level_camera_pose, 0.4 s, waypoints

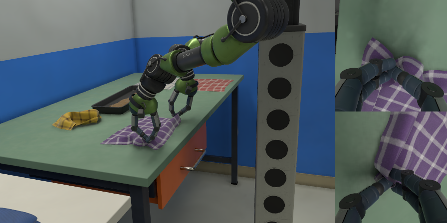R 14 374 1233, -39 92 -7, -91 -39 -13, 0, tips 0 -6 147, 12 6 148, -12 6 148. L -85 376 988, 4 99 9, -99 3 12, 0, tips 0 3 144, 12 -2 144, -12 -7 147. Base. Camera 1204, -1 28 96, 100 5 0
R504593558461592493409461487000t500500500i500500500m500500500 L479594497504599509401503512000t500500500i500500500m500500500 B500500500

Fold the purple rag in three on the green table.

R503594558461592494409461487000t500515492i500487494m500487494 Lt500490495i500504498m500511495 B500501500
